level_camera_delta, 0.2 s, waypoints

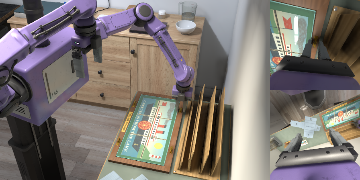R -155 564 902, 0 100 0, 45 0 89, 94. L 221 1042 1259, -1 100 0, 97 0 -26, 26. Base. Camera 1068, -1 59 81, 100 1 0

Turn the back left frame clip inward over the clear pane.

R499500500 L500503500500500500500 B500500500
